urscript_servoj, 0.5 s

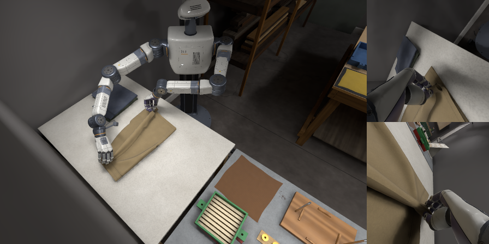R joints 74 57 -84 54 119 -29 -71, 730 -502 43, 43 -21 -88, 74 64 21, 1, tips 18 46 120, 25 63 126, 4 61 125, -12 55 122, -28 56 109. L joints 83 -11 -93 85 87 -57 -48, 376 -263 54, 38 -10 -92, 68 70 20, 0, tips 18 -47 123, 21 -61 128, 4 -52 125, -13 -47 122, -28 -49 109. Torso joints 615. Base. Camera 1258 -69 1061, -61 1 -80, 3 100 -2
servoj([1.2975, 0.9937, -1.4742, 0.9381, 2.0833, -0.5108, -1.2400]) # right
rq_move(253) # right
set_thumb([0.018, 0.046, 0.120]) # right
set_index([0.025, 0.063, 0.126]) # right
set_middle([0.004, 0.061, 0.125]) # right
set_ring([-0.012, 0.055, 0.122]) # right
set_little([-0.028, 0.056, 0.109]) # right
servoj([1.4528, -0.1961, -1.6244, 1.4767, 1.5238, -0.9929, -0.8359]) # left
rq_move(255) # left
set_thumb([0.018, -0.047, 0.123]) # left
set_index([0.021, -0.061, 0.128]) # left
set_middle([0.004, -0.052, 0.125]) # left
set_ring([-0.013, -0.047, 0.122]) # left
set_little([-0.028, -0.049, 0.109]) # left
set_torso([0.615])
set_base([0.000, 0.000, 0.0000])

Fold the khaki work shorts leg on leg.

servoj([1.2671, 0.9979, -1.4427, 0.9235, 2.1191, -0.5256, -1.2935]) # right
rq_move(254) # right
set_thumb([0.019, 0.070, 0.106]) # right
set_index([0.020, 0.040, 0.117]) # right
set_middle([0.004, 0.050, 0.120]) # right
set_ring([-0.012, 0.056, 0.121]) # right
servoj([1.4110, -0.2272, -1.6294, 1.4605, 1.4654, -0.9978, -0.8149]) # left
set_thumb([0.017, -0.060, 0.118]) # left
set_index([0.020, -0.043, 0.122]) # left
set_middle([0.004, -0.049, 0.123]) # left
set_base([0.000, 0.000, 0.0001])
